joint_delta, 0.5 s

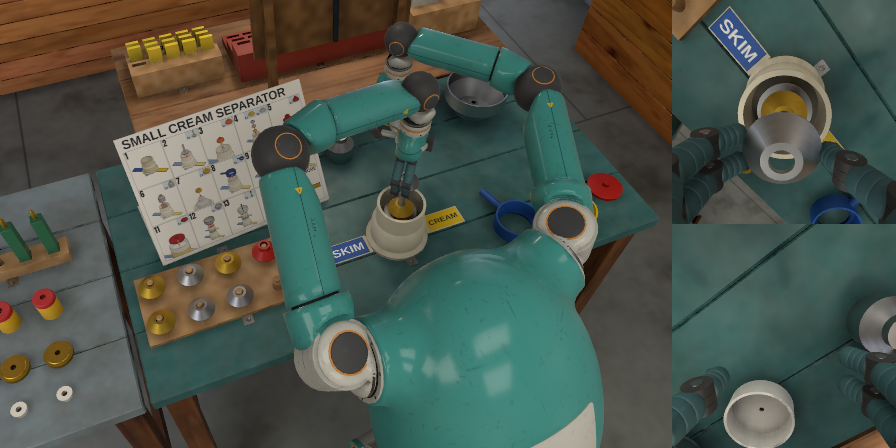R joints 116 61 -80 74 100 -92 -13, 610 -236 123, 0 0 -100, 63 77 -1, 80, tips 0 -49 145, 12 48 146, -12 48 147. L joints 143 26 -86 86 -60 84 38, 394 -123 191, -1 1 -100, 64 -77 -1, 51, tips 0 34 145, 12 -35 147, -12 -34 146. Torso joints 393. Base. Camera -264 448 1174, 51 -31 -80, -50 -87 2

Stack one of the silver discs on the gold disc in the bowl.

R500500500500500500500501t500500500i500500500m500500500 L491500490514489479507485t500493499i500505499m500505499 B500500500
